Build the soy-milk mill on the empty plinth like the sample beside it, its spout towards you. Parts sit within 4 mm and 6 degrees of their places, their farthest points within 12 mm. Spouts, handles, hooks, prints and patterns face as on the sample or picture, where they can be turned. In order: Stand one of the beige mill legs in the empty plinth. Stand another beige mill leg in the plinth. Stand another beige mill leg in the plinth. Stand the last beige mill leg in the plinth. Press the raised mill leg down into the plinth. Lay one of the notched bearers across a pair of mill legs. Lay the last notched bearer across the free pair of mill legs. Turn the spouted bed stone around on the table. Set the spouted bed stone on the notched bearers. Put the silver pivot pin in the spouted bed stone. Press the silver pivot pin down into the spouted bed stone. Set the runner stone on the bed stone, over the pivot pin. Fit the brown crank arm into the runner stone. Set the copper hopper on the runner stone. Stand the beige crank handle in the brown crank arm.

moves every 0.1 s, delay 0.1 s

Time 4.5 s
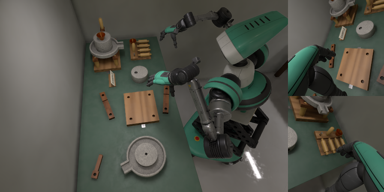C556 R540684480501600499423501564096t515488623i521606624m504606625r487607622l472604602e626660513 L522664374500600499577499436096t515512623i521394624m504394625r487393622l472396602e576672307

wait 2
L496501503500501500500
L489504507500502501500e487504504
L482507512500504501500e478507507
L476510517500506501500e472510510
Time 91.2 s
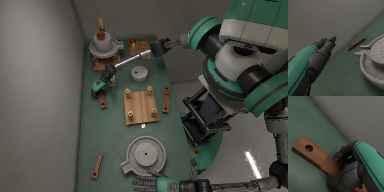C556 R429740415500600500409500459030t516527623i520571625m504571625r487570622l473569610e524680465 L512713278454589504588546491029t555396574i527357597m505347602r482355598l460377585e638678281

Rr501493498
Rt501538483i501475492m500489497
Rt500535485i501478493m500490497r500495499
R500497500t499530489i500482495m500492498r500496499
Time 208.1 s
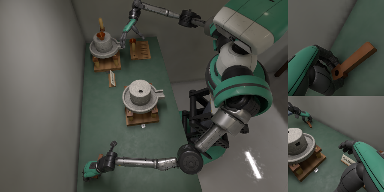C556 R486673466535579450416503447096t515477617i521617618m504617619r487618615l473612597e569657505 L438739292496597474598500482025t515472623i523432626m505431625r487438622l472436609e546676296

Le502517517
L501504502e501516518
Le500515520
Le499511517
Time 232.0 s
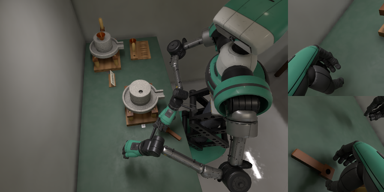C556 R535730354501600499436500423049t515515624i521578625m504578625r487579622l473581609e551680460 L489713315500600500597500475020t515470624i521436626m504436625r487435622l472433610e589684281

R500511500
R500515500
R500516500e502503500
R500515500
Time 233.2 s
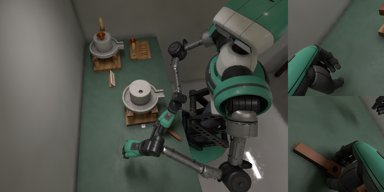C556 R535739354501600499436500423037t515521625i521572625m504572625r487573622l472575609e553683459 L489713315500600500597500475020t515470624i521436626m504436625r487435622l472433610e589684281

Rt500510500m500490500r500495500l500490500
Rt501511497i500495498m500499499r500497500l500496500
Rt502529490i499488496m501496497
Rt505543480i499479492m501491495
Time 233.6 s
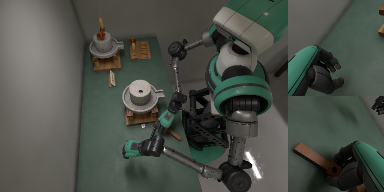C556 R535738354501600499436500423028t515525625i521567626m504568626r487565622l472565609e553683459 L489713315500600500597500475020t515470624i521436626m504436625r487435622l472433610e589684281

Rt505541480i499476491m501487495r500499500
Rt505541480i499472490m500483494r500497500l500498500
hold
Ri499472489l500498500
hold
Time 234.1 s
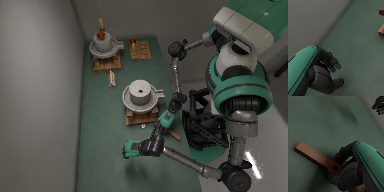C556 R535739354501600499436500423025t515529624i521569626m503569626r487562622l472564609e553683459 L489713315500600500597500475020t515470624i521436626m504436625r487435622l472433610e589684281

R500498500 L500499501501500500500
R500492500 L501497504503500499500
R500481500 L502495508506500499500
R499467501 L504493515511500498500
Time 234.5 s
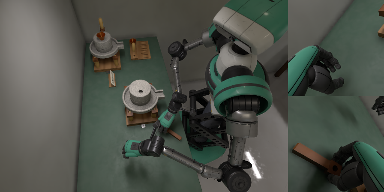C556 R535737354501600499436500423026t515528624i524568626m504569626r487561622l472563609e552682459 L489712316501600502597500475020t515470624i521436626m504436625r487435622l472433610e589684281

R498455503 L505491520515499497500
R497447506500501500500e487479505 L506489524517499496500
R496444509500502500500e487476506 L506488526518500495500
R494443513500503500500e488476508 L506488527519501495500
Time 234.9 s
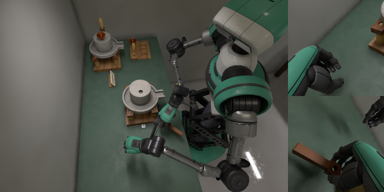C556 R534721355501600499436500423026t515528624i524568626m504569626r487561622l472563609e549677461 L491709324504598520597500476020t515470624i521436626m504436625r487435622l472433610e589687283

R491444517500504500500e490477511 L506488527519500495500
R488447523500506500500 L506489527519500496500
R485450529500507500500 L506489527518500496500
R481456535500508500500 L506490527518500496500
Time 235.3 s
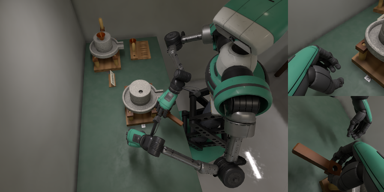C556 R530698362500600499431499427026t515528624i524568626m504569626r487561622l472563609e545667465 L494704336511589545597500476020t515470624i521436626m504436625r487435622l472433610e588691287

R478463540500510500500t506541479i496472489m501482493 L506490528518500496500
R476470545500511500500 L505490528517500496500
R475477548500511500500 L505490528517500496500
R474484551500512500500 L505491528517500496500e501514520
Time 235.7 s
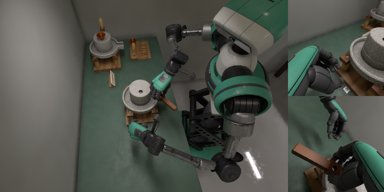C556 R522683378500600498422499437025t515528624i525568626m504569626r487561622l472563609e546661476 L496699348516574565597500476020t515470624i521436626m504436625r487435622l472433610e588696293

R473489552500512500500e520491536 L505491529516500496500
R473494552500512501500e522493534 L504491530515500496500
R472497552500513501500t507541480e523494531 L503493529513500497500
R473500552500513500500 L502496524510500498500
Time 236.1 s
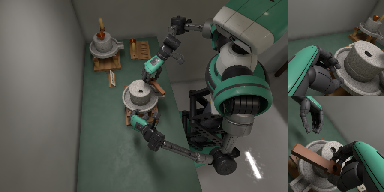C556 R511677399499600498413498451025t515528624i526567626m505569626r487561622l472563609e554657491 L498695360519556580597500476020t515470624i521436626m504436625r487435622l472433610e589701301

R473499552500512501500 L501497517506500499500
R473501552500512501500 L500498509
R473504552500512501500 L500499503
R473506551500512501500
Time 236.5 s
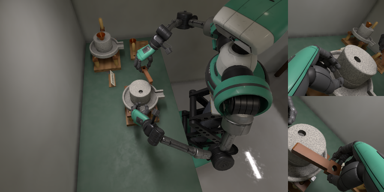C556 R500678421498600498406497467026t517528624i526567626m505569626r487561622l472563609e564656501 L499693368521547586597500476020t515470624i521436626m504436625r487435622l472433610e589703305

R476510546500511501500
R482516534500509501500
R489522519500505500500t507542479i494471488
R497528501
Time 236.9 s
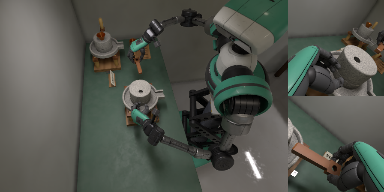C556 R490682439496600498402496482026t517528624i526567626m505569626r487561622l472563609e571656506 L499693368521548586597500476020t515470624i521436626m504436625r487435622l472433610e589703305

R501527487500501500500
R503517481e493506494
R503507483i490471487
R502501490
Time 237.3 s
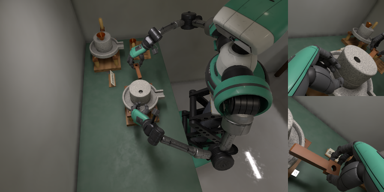C556 R489692437497600498401497484026t518527624i530566625m505569626r487561622l472563609e571660505 L499693368521548586597500477020t515470624i521436626m504436625r487435622l472433610e589704305

hold
R500499500
hold
L500500501
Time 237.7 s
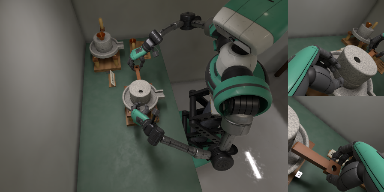C556 R490693434497600498401496484025t518527624i526567626m504568626r487561622l472563609e570660504 L499693368521548586597500476020t515470624i521436626m504436625r487435622l472433610e589704305

R500499499501501500500 L499500505
R500499498501502499500 L499499509
R500499496501502498500 L499499511
R499499495501502498500 L499500510
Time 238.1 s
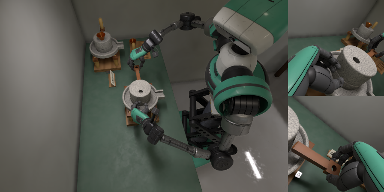C556 R490692434497600499401497485025t519527624i526567626m504568626r487561622l472563609e569660504 L499693370521548586597500476020t515470624i521436626m504436625r487435622l472433610e588704305

R500499493 L499500506
R501500492 L500500503500500499500
R502500493500502500500
R502500495500503500500 Li500497500
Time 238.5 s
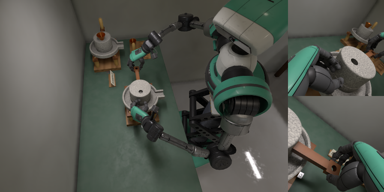C556 R490692431499600500401499487025t518527624i526567626m504568626r487561622l472563609e566661501 L498693372520547586597500477019t515470624i521438625m504436625r487435622l472433610e587704306

R502500494500503500500 Li501496501
R502499494500502500500i494471488 Li501495501
Li501494502
R501499496499500500500t509542479i496472489m502482492 Li501493502
